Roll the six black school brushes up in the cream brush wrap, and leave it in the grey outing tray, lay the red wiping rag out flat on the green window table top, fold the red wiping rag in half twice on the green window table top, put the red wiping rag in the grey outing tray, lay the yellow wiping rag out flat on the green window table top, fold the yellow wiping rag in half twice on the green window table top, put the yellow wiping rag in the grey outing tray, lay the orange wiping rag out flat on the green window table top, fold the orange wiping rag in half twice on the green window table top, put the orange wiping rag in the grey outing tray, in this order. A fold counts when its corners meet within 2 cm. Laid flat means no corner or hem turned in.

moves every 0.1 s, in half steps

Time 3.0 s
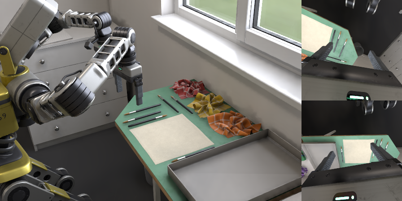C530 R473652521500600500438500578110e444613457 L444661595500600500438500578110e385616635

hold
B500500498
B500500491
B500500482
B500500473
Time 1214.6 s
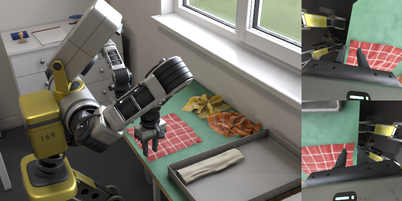C530 R488709517494600503422497438032e509605466 L463708566503600496589499545032e433641633

R501462503 L502462501e492472499
R506462502 L506462502
R504474501 L506474502
hold
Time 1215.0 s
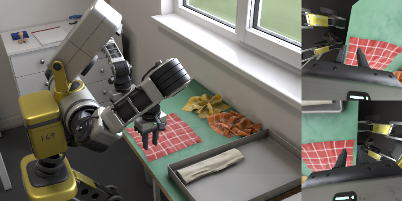C530 R488702517493600503422497438032e507603460 L463701566503600496589499545032e431636633

hold
hold
R506504508500494500500 L501502496500494500500
R511506517501488498500 L504506493500488500500
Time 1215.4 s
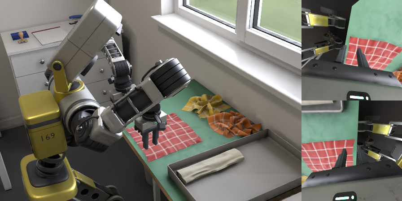C530 R489702518493600503423497436032e507604461 L464701566504600496589499546032e432636633

R516506522501482498500 L507508492500482500500
R517506525501480498500 L507506492500480500500
R518508527500478500500 L508506490500478500500
R521510531501476498503 L508508488499476502503
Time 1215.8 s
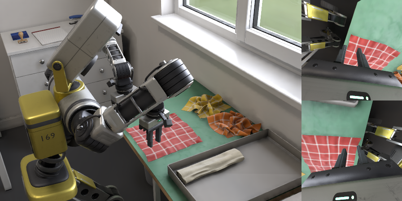C530 R492703523494600502433497426032e510606465 L465702564504600497581499558032e435636632

R523510533501474498500 L508510488499472502500
R524510536501472498500 L509510486499470502500
R525512538501472498500 L511510485500470500500
R527512539501470498500 L511512485500468500500
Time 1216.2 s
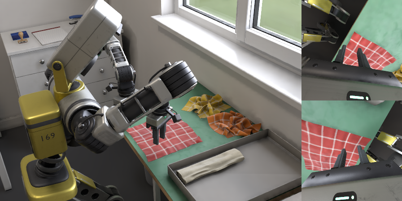C530 R497705531495600501449498414035e513611472 L467704561503600498567500574035e440637629

R528512541501468498500 L511512485499466502500
R529512544501466498500 L512512483499464502500
R529514544501466498500 L512512483500464500500e523496482
R529514544503466499500 L512512483500464500500
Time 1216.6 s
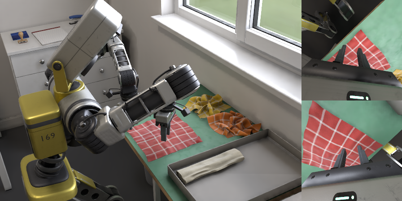C530 R503708540495600500472499404035e516617479 L470707558503600498546500589035e445637625

R529512544503466497500 L514510484499462502500
R531512544501466496503 L513512481499462502503
R529512544501466498500 L512512483499464502500
R529514544501466498500 L512512483499464502500
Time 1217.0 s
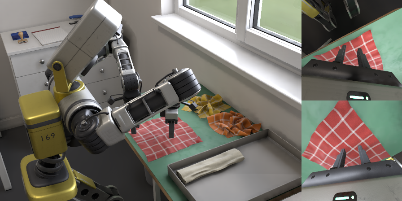C530 R510711549497600500496500400038e517623486 L472710554502600499520501598035e450638622

R528512541501466498500 L512512483499464502500
R528512541501468496500 L512512483500464500500
R527512539501470496500 L511512485500466500500
R523510537503472499500 L511512485500466500500
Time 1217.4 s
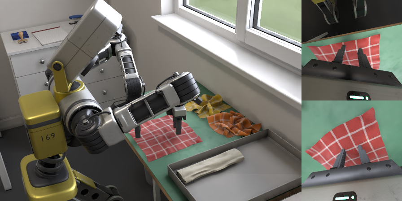C530 R515714558499600500520500402038e517629493 L475712551501600500493501600038e454640618

R523510533503474499500 L511510485499468502500
R521510531501474498500 L511510485499470502500
R520508528501476498500 L508508488500472500500e515500482
R516506527501480498503 L508508488500474500500e511496485
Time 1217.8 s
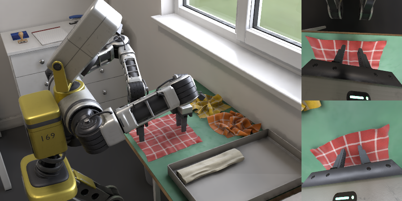C530 R520716565499600500539500408038e517634498 L477714548501600500471500596038e457641615

R516506522501484498500 L508508490500478500500e511504485
R513508519500486500500 L508508490499480502503e510508491
R509506511501492498500 L507504492499482502500
R503512503 L504506493500484500500
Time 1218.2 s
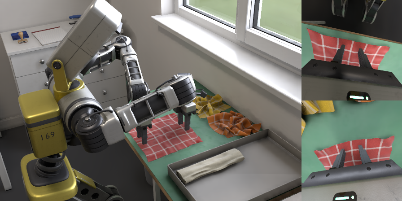C530 R522717569500600500548500412041e516637502 L479716546500600500456500590041e459642612

R502510501 L501508496
R500510500 L501510498500498500500
R500506500500500500497 L500510500
L502510501
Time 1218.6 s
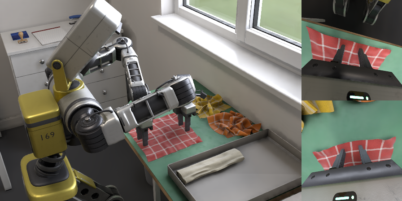C530 R523718569500600500548500412041e516637502 L479718545500600500453500588041e460643612

hold
R500506500500500500509 L500502500500500500497
R500506500500500500492
hold
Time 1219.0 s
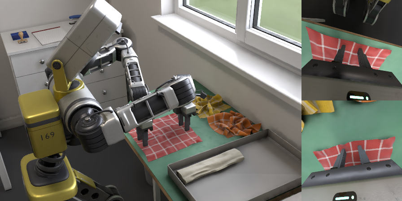C530 R523718569501600500548500412033e515637502 L479718545500600500452500588038e460643612

hold
hold
R498506499499500502495 L500502500500500500496
hold
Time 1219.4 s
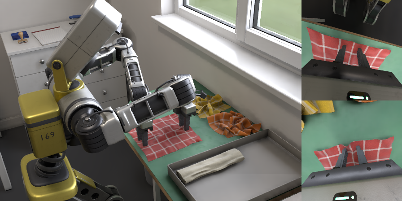C530 R523718569500600500548500412029e515637502 L479718545500600500452500588034e460643612

hold
hold
R499506497500500500494 L499502502500500500494
hold
hold
